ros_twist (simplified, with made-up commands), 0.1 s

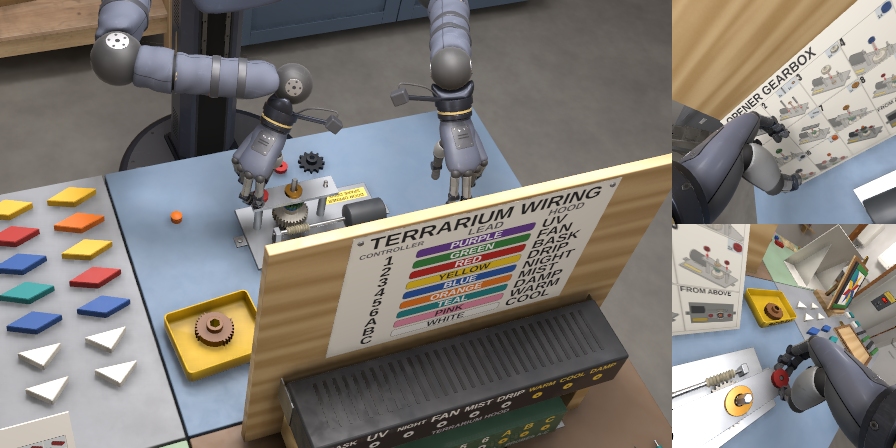R 587 -171 110, 0 0 -100, 57 -82 1, 15, tips 5 32 122, 26 62 125, 6 62 125, -10 43 56, -22 42 51. L 769 102 222, 0 0 -100, -100 7 0, 59, tips 15 -10 124, 24 -83 126, 7 -83 125, -10 -40 66, -21 -39 59. Camera 1674 -744 1571, -52 36 -78, 43 89 13

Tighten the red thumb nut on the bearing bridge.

right_twist: {linear: {x: 0.000, y: 0.000, z: 0.000}, angular: {x: 0.00, y: 0.00, z: 0.00}}
right_gripper: {position: 0.001}
right_thumb: {thumb_x: -0.138, thumb_y: -0.159, thumb_z: 0.050}
right_index: {index_x: 0.021, index_y: 0.091, index_z: 0.040}
right_middle: {middle_x: -0.001, middle_y: 0.080, middle_z: 0.040}
right_ring: {ring_x: 0.000, ring_y: 0.000, ring_z: 0.000}
right_little: {little_x: 0.000, little_y: 0.000, little_z: 0.000}
left_twist: {linear: {x: 0.000, y: 0.000, z: 0.000}, angular: {x: 0.00, y: 0.00, z: 0.00}}
left_gripper: {position: 0.059}
left_thumb: {thumb_x: 0.000, thumb_y: 0.000, thumb_z: 0.000}
left_index: {index_x: 0.000, index_y: 0.000, index_z: 0.000}
left_middle: {middle_x: 0.000, middle_y: 0.000, middle_z: 0.000}
left_ring: {ring_x: 0.000, ring_y: 0.000, ring_z: 0.000}
left_little: {little_x: 0.000, little_y: 0.000, little_z: 0.000}
